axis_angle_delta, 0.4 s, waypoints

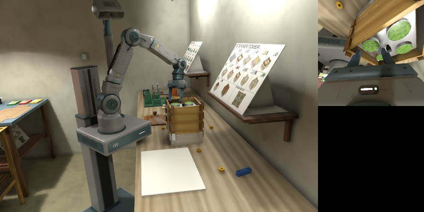R 258 353 246, 12 -41 -91, 96 27 0, 61. Base. Camera 1078 -683 615, -65 70 -29, 74 67 -6

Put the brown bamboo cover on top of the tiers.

position: -3.7 4.2 4.5; rotation: 0.34 0.16 0.93 11.1
base: 0.0 0.0 0.0
